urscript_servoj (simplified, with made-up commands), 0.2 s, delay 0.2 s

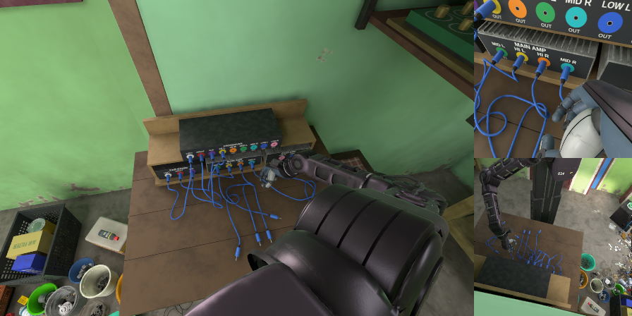R joints -26 52 2 91 72 -39 36, 332 -361 73, 1 64 -77, 78 -49 -39, 10, tips 15 24 90, 14 56 91, 5 36 63, -8 34 56, -18 32 50. Torso joints 893. Base. Head -41 54. Camera 105 -52 745, 45 -38 -81, -65 -76 0
servoj([-0.4496, 0.9081, 0.0397, 1.5929, 1.2640, -0.6828, 0.6258])
rq_move(224)
set_thumb([0.015, 0.024, 0.090])
set_index([0.014, 0.056, 0.091])
set_middle([0.005, 0.036, 0.063])
set_ring([-0.008, 0.034, 0.056])
set_little([-0.018, 0.032, 0.050])
set_torso([0.893])
set_base([0.000, 0.000, 0.0000])
set_head([-0.7109, 0.9399])

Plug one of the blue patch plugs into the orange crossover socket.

servoj([-0.2971, 0.9423, -0.0627, 1.4368, 1.6071, -0.8789, -0.1564])
set_index([0.015, 0.056, 0.091])
set_middle([0.005, 0.037, 0.063])
set_ring([-0.008, 0.034, 0.055])
set_little([-0.017, 0.032, 0.050])
set_base([0.000, 0.000, -0.0001])
set_head([-0.7098, 0.9396])
